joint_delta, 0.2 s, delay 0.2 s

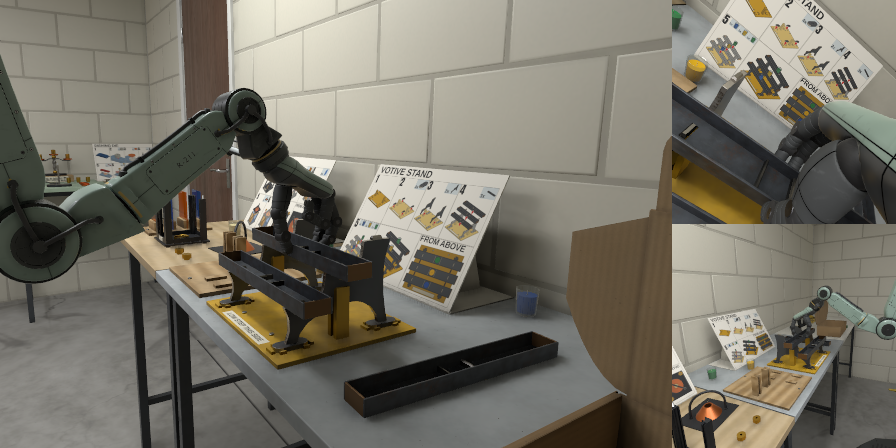R joints -17 7 119 -5 -89 5, 571 146 136, 1 -2 -100, 99 17 1, 45, tips 19 24 149, 31 87 150, 8 88 150, -13 51 67. Torso joints 750. Base. Camera 292 -689 329, 37 91 -18, 93 -38 1

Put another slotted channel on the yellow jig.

R499505510498486502502t500499500i500501500m500501500r500500500
